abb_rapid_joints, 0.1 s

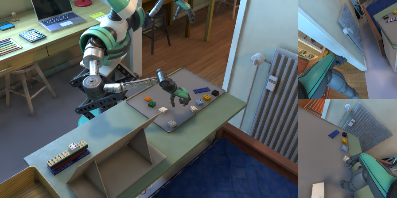R joints 74 66 -58 100 87 -62 -11, 567 -254 72, -1 0 -100, 76 65 -1, 41, tips 15 19 124, 24 75 126, 6 75 125, -9 40 66, -21 39 60. L joints 6 55 56 129 74 -110 10, 362 436 211, 0 0 -100, -100 0 0, 96, tips 15 12 123, 21 -106 124, 4 -106 125, -13 -107 122, -28 -104 102. Torso joints 172. Base. Camera 876 -1442 1115, -29 71 -64, 92 38 1
T_ROB_R: MoveAbsJ [74.3,65.6,-57.9,100.5,87.0,-62.1,-10.9], vmax, fine, tool0;
T_ROB_R: g_MoveTo 41.1;
T_ROB_R: Set_thumb [15.2,18.7,124.4];
T_ROB_R: Set_index [24.3,74.6,125.7];
T_ROB_R: Set_middle [6.3,75.0,125.3];
T_ROB_R: Set_ring [-9.5,40.4,66.3];
T_ROB_R: Set_little [-20.9,38.7,59.9];
T_ROB_L: MoveAbsJ [6.3,55.2,55.7,129.3,74.4,-110.2,9.5], vmax, fine, tool0;
T_ROB_L: g_MoveTo 96.0;
T_ROB_L: Set_thumb [15.0,12.0,123.1];
T_ROB_L: Set_index [21.1,-105.7,124.2];
T_ROB_L: Set_middle [4.0,-106.2,125.3];
T_ROB_L: Set_ring [-12.5,-106.9,121.5];
T_ROB_L: Set_little [-28.1,-104.4,102.2];
Set_torso [171.8];
Set_base [0.0,0.0,0.0];

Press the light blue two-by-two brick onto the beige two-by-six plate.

T_ROB_R: MoveAbsJ [76.8,54.9,-58.8,92.5,84.8,-64.2,-14.6], vmax, fine, tool0;
T_ROB_R: g_MoveTo 41.5;
T_ROB_R: Set_thumb [14.9,18.3,124.4];
T_ROB_R: Set_index [24.2,74.6,125.7];
T_ROB_R: Set_middle [5.6,75.1,125.3];
T_ROB_R: Set_ring [-9.5,40.5,66.3];
T_ROB_R: Set_little [-20.7,38.6,59.9];
Set_base [0.0,0.2,0.0];
